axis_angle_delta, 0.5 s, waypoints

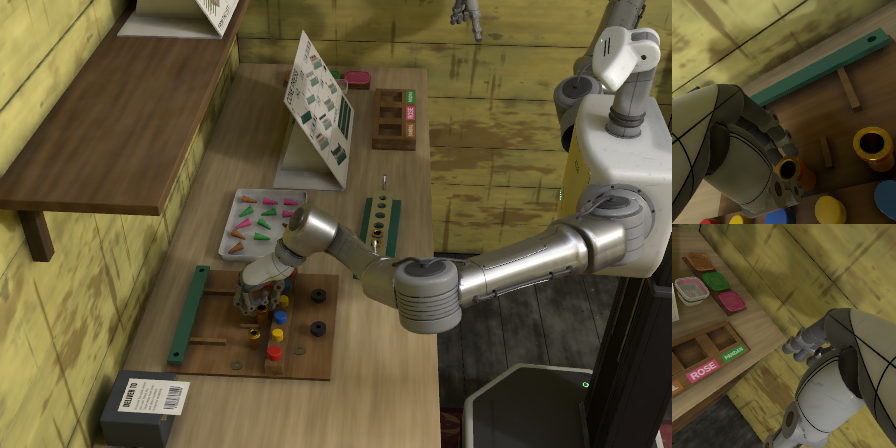R 347 -610 332, 0 0 -100, 42 -91 0, 104, tips 9 -10 133, 25 112 135, 7 113 135, -11 113 131. L 752 219 56, 0 0 -100, -94 -33 0, 23, tips 15 -30 134, 26 -68 136, 7 -69 135, -11 -43 69. Base. Camera 447 1370 1189, 10 -78 -61, -99 -12 0

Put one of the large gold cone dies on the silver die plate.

right position: 0.0 0.0 0.0
left position: -0.6 -0.9 7.1; rotation: 0.00 -0.03 -1.00 0.7; gripper: 0.7; thumb: 0.1 -1.3 -0.3; index: -0.1 0.8 -0.2; middle: 0.0 0.6 -0.2; ring: 0.0 -0.1 -0.6
base: 0.0 0.0 0.0
